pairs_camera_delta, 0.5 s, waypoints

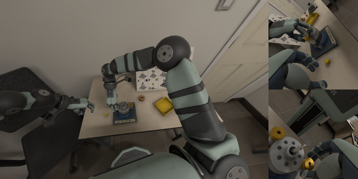R -106 93 513, 0 63 78, 5 78 -63, 28, tips 13 19 104, 20 59 105, 6 60 106, -8 34 55. L -254 121 485, 0 64 77, -89 35 -28, 31, tips 13 -17 104, 20 -61 106, 5 -61 105, -8 -33 55. Base. Head -16 51. Camera 562, 0 -63 -78

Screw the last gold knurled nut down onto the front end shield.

R: position x=+1 y=-1 z=+0 rotation rx=+0.0 ry=-2.4 rz=-2.7 grip=-3 thumb thumb_x=+0 thumb_y=+2 thumb_z=+0 index index_x=+0 index_y=-3 index_z=+0 middle middle_x=+0 middle_y=-4 middle_z=+0 ring ring_x=+0 ring_y=+0 ring_z=+0 | L: position x=+0 y=+0 z=+0 grip=-1 thumb thumb_x=+0 thumb_y=+0 thumb_z=+0 index index_x=+0 index_y=+0 index_z=+0 middle middle_x=+0 middle_y=+0 middle_z=+0 ring ring_x=+0 ring_y=+0 ring_z=+0
